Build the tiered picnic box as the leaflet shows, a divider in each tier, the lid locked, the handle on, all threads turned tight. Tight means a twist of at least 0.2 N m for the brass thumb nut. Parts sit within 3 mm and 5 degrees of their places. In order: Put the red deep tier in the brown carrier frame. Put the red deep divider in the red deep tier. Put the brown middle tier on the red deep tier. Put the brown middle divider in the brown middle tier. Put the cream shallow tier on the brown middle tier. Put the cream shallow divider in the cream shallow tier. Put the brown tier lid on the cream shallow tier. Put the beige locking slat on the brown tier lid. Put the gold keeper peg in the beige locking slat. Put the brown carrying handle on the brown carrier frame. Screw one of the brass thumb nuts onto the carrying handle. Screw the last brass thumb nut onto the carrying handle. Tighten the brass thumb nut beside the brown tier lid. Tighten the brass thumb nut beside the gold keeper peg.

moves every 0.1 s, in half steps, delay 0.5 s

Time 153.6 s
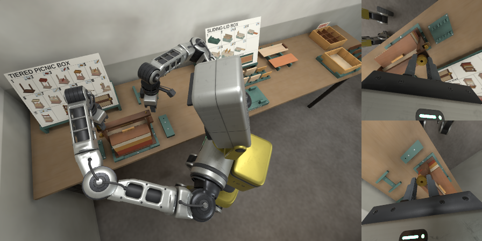C561 R477669357501600500501500400025e523629410 L422674334500600500406500535025e450632269

hold
hold
R502506499499500503500
R502514499
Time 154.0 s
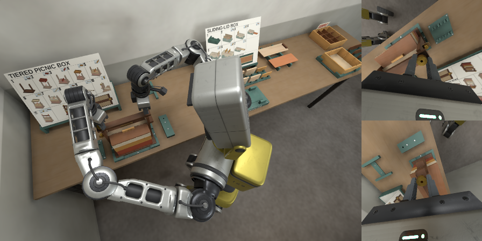C561 R469670355500600500521500402025e518629406 L422674334500600500406500535025e450632269

R500514500
R500512500
R500510500
R500508500
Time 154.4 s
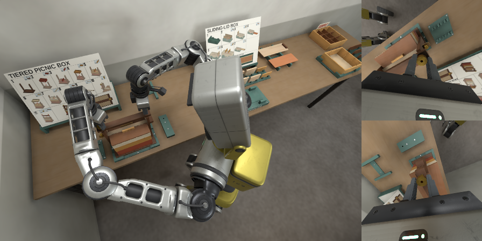C561 R469671355500600500522500402025e518629405 L422674334500600500406500535025e450632269

R500504500
hold
hold
R500502500500514500500 L500500500500516500500
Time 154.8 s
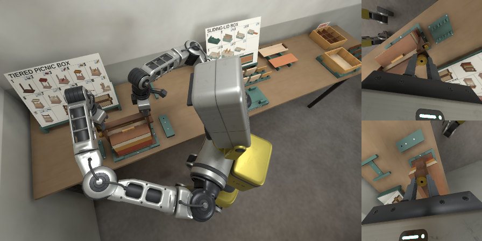C561 R469673355499600500522500402025e518631406 L422674334500600500406500535025e450632269

R500502500500534500500 L500500500500538500500
R500502500500564500500 L500500500500568500500
R500502500500590500500 L500500500500594500500
R500502500500602500500e506482498 L500500500500606500500
R500502500498602501500 L500500500500610500500
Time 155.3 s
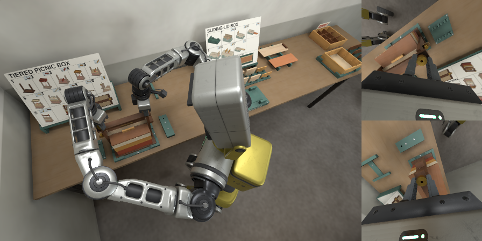C561 R469674355499600500520500402025e518631407 L422674334500600500407500536025e450632269

R500502500498602501500 L500500500500610500500
R501502502497602499500e508482499 L500500500500610500500
R501502502497602499500 L500500500500610500500
R501502502500604500500 L500500500500610500500
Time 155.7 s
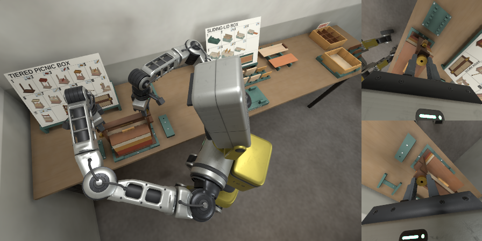C561 R469674355499600500468500405025e519630406 L421674334500600500441500581025e450633269

R501502502500604500500 L500500500500610500500
R501502502500602500500 L500500500500610500500
R503502501499602498500e508476493 L500500500500610500500
R503502501499602498500 L500500500500610500500
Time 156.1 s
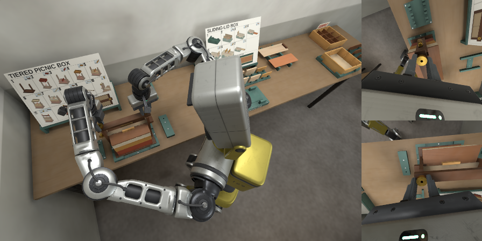C561 R469674355499600499411499455025e520626406 L421674334500600500520500598025e450634269

R503502501499602498500 L500500500500612500500
R503502501499602498500 L500500500500612500500
R503502501499604498500 L500500500500610500500
R503502501499604498500e508474487 L500500500500610500500
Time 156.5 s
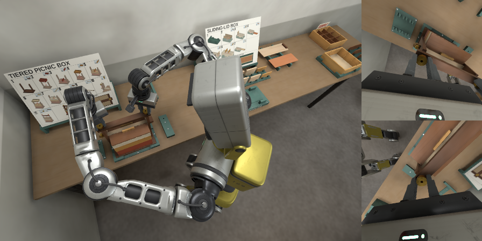C561 R469674355499600500405499530025e521622405 L422674334500600500586500552025e450636269

R503502501499602498500 L500500500500610500500
R502502499499602498500 L500500500500610500500
R502502499499602498500 L500500500500610500500
R502502499499602498500 L500500500500610500500
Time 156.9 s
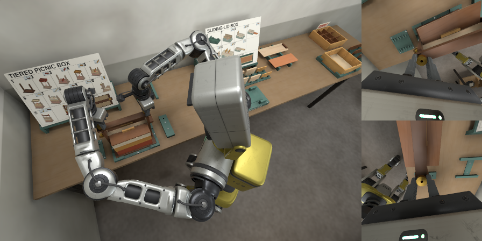C561 R469674355499600500453500588025e523617403 L422674334500600500596500471025e449636270

R502502499499602498500e509472482 L500500500500610500500
R502502499500602500500 L500500500500610500500
R502502499500602500500 L500500500500610500500
R502502499499602498500 L500500500500602500500
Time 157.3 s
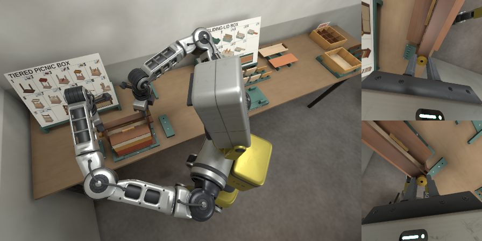C561 R469674355499600500528500596025e524612401 L422674334500600500543500410025e449637270

R502500499499602498500 L500500500500564500500
R502500499500596500500 L500500500500524500500
R502500499500560500500
hold
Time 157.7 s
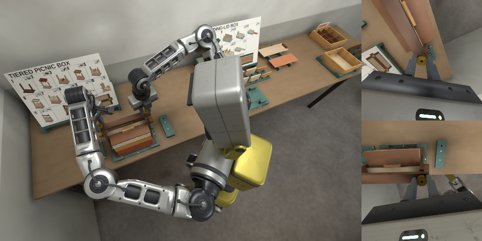C561 R469674355499600500582501558025e526606397 L422674334500600500473500404025e449638270

hold
R502500499500500500500
hold
hold
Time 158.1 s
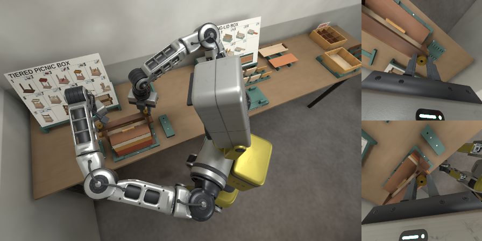C561 R469674355499600500598501480025e528601393 L422674334500600500430500428025e449638270

R502500499500500500511 L500500500500500500511
hold
R500500500500498500500
hold
R498500501500492500500 L500500500500492500500
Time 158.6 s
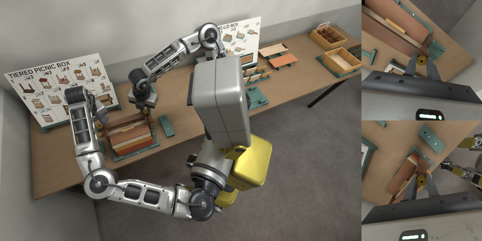C561 R469674355499600500597501476025e528601392 L422674334500600500430500428025e449638270

R500500500500454500500e496508508 L500500500500454500500
R500500500500412500500 L500500500500412500500
R500500500500392500500 L498500501500394500500
R500500500500390500500 L498500501500390500500
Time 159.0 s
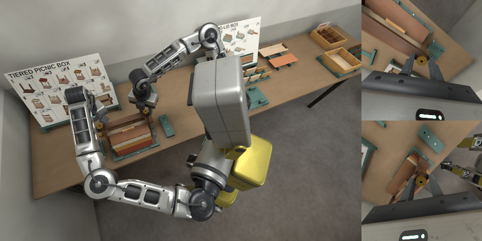C561 R469674355499600500597501476036e528601392 L422674334500600500430500428036e449638270

R500500500500390500500 L500500500500388500500
R500500500501390502500 L502500499500388500500e501490497
R500500500501390502500 L500500500500390500500
R500502500500388500500e491522512 L500500500500390500500
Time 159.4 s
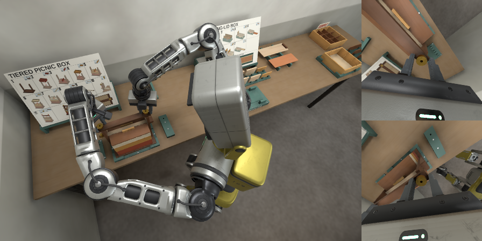C561 R469674355500600500599500510036e528603394 L422674334500600500458500409036e449638270

R500502500502388499500 L500500500501388502500
R500500500500390500500 L500500500501388502500
R500500500500390500500 L500500500500390500500
R498500501501390502500 L500500500500390500500
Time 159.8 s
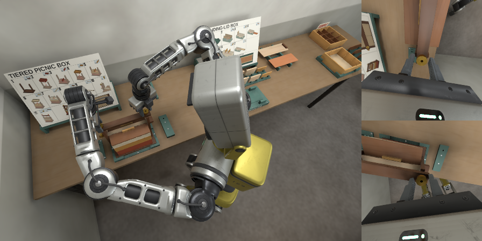C561 R469674355500600499567500574036e525610399 L421674334500600500529499404036e449637270

R500500500501390502500 L500500500500390500500
R502500499500388500500e494518506 L500500500500390500500
R500500500500388500500 L500500500500388500500
R498500501500390500500 L500500500500388500500
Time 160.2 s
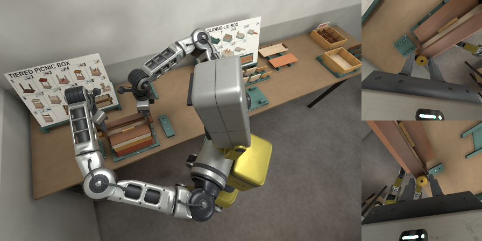C561 R469674355500600500479500598036e523615402 L421674334500600500595500468036e449636270

R500500500502390499500 L500500500500390500500
R500500500500390500500 L500500500500390500500
R500500500500388500500e495516504 L500500500500388500500
R500500500501388502500 L500500500500388500500
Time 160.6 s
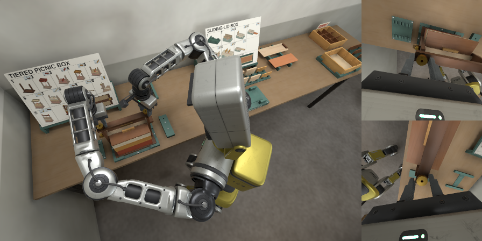C561 R469674355499600500414500550036e522620404 L421674334500600500588500548036e450635270

R500502500501390502500 L500500500500390500500
R500500500500390500500 L500500500500390500500
R500500500502390499500e493512498 L500500500500390500500
R499500498502390499500 L500500500500388500500
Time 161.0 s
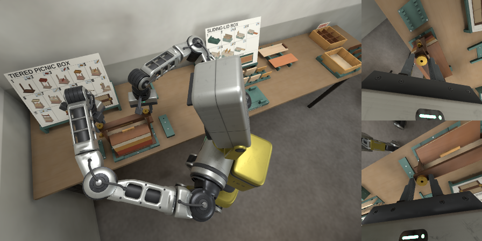C561 R469674355500600500405500470036e520625406 L421674334500600500523500597036e450635270

R500500500500388500500 L499500498500388500500
R500502500500396500500 L500500500500398500500
R500502500500436500500 L501500502500436500500
R500500500501478502500
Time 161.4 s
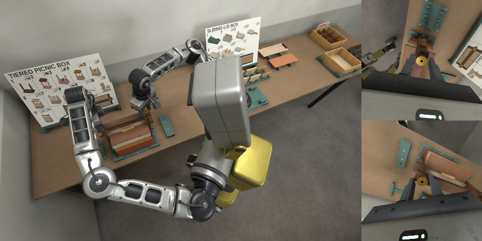C561 R469674355499600499459499409036e519629407 L421674334500600500443500582036e450634269

R500500500 L500500500500496500500
R500500500500500500500
hold
R500500500500500500464 L500500500500502500464
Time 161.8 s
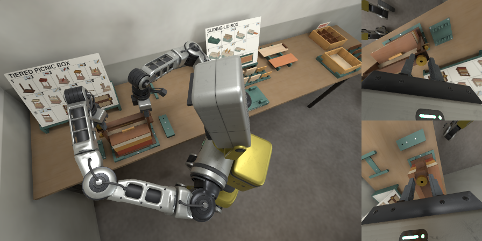C561 R469674355500600499530499404036e518633407 L421674334500600500403500524036e450633269

hold
hold
hold
R500500500500508500500 L500500500500506500500
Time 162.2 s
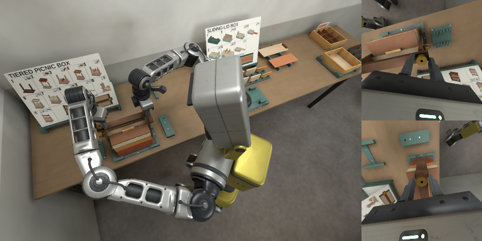C561 R469674355499600499547500412036e518633407 L421674334500600500400500504036e450633269

R500500500500544500500 L500500500500542500500
R500500500499584498500e506482498 L500500500500582500500
R500500500499602498500 L500500500500600500500e500498500
R500500500500604500500 L500500500500602500500
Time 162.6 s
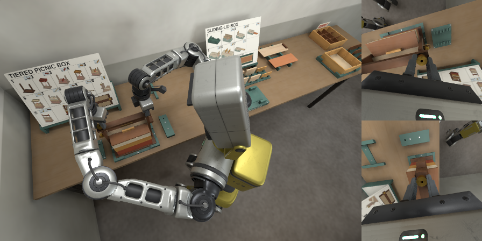C561 R469675355499600499547500412025e518633407 L422674334500600500400500505025e450633269

R500500500500604500500 L500500500500604500500
R500500500500604500500 L500500500500604500500
R500500500500606500500 L500500500500602500500
R501500502498606501500 L500500500500602500500
